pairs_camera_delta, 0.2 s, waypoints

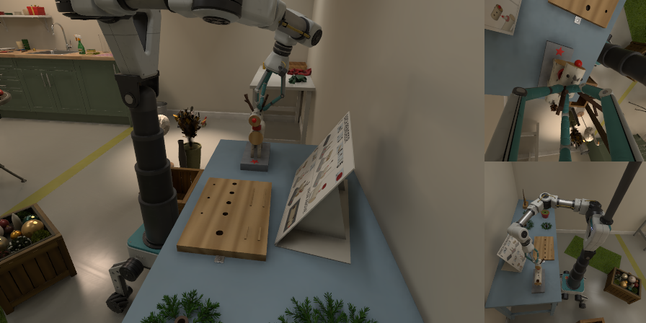R 74 -205 1009, -26 75 61, -89 -43 15, 6, tips 0 -11 199, 7 4 199, -8 5 199. Base. Camera 511, 1 -89 -46

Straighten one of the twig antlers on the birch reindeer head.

position x=+0 y=+0 z=+0 grip=-6 thumb thumb_x=+0 thumb_y=+3 thumb_z=-1 index index_x=-3 index_y=-3 index_z=-1 middle middle_x=+5 middle_y=-2 middle_z=-2 | base forward=+0 left=+0 turn_left=+0.0
